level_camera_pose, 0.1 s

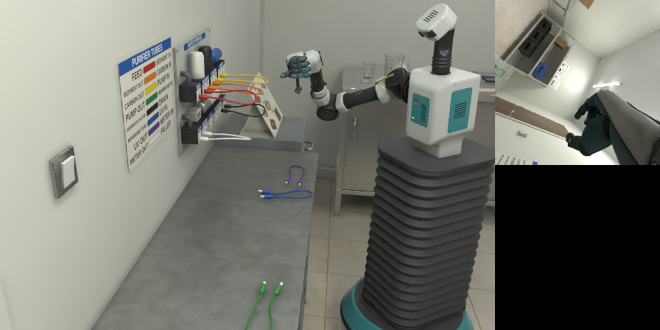R 145 407 1706, -65 0 -76, 75 -15 -64, 17, tips 16 25 124, 15 69 126, 7 43 74, -10 40 65, -22 39 59. Base. Camera 1668, 0 40 92, 100 0 0
R536602676435500424575485436017t500500500i500500500m500500500r500500500l500500500 B500500500

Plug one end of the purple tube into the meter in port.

R536602677435500424575485436016t501500500 B498498522
